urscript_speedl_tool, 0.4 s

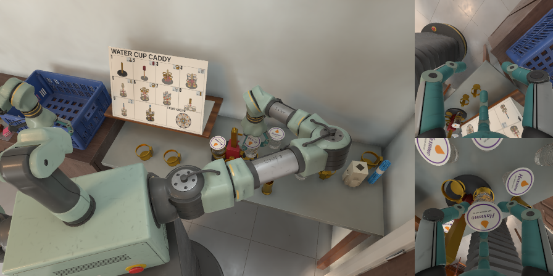R 109 909 614, 0 100 0, 17 0 -98, 58, tips 0 -37 146, 32 18 146, -32 19 146. L -620 819 605, 0 100 0, -82 0 57, 73, tips 0 45 147, 38 -22 146, -39 -22 147. Base. Camera 1859, -6 82 57, 100 7 0

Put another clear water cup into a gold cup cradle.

speedl(in_tool([-0.001, 0.001, 0.109, 0.00, 0.00, 0.00]), a=5) # right
rq_move(179) # right
set_thumb([0.000, 0.000, 0.000]) # right
set_index([0.000, 0.000, 0.000]) # right
set_middle([0.000, 0.000, 0.000]) # right
speedl(in_tool([0.000, 0.000, 0.000, 0.00, 0.00, 0.00]), a=5) # left
rq_move(123) # left
set_thumb([0.000, 0.000, 0.000]) # left
set_index([0.000, 0.000, 0.000]) # left
set_middle([0.000, 0.000, 0.000]) # left
set_base([0.000, 0.000, 0.000])
